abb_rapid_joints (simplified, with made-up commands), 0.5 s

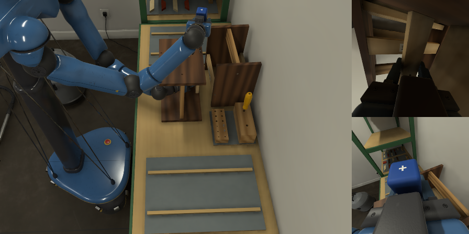R joints -12 49 86 58 -87 -41, 665 101 435, 23 91 -34, 97 -24 3, 46. L joints -31 18 67 -93 -60 -84, 666 80 122, 88 47 1, -47 88 0, 45. Torso joints 715. Base. Camera 526 -1026 1278, 1 59 -80, 100 -2 0
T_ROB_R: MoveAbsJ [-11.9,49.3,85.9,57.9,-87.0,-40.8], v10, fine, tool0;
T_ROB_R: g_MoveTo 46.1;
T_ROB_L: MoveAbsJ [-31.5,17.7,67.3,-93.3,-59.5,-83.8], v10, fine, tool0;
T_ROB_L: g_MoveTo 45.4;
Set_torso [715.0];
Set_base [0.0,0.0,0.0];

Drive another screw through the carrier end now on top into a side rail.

T_ROB_R: MoveAbsJ [-12.0,48.4,84.5,57.3,-86.3,-41.4], v30, fine, tool0;
T_ROB_R: g_MoveTo 36.6;
T_ROB_L: MoveAbsJ [-31.5,18.1,66.5,-93.3,-60.0,-83.6], v10, fine, tool0;
T_ROB_L: g_MoveTo 35.8;
Set_torso [713.9];
Set_base [-0.1,-0.1,0.0];
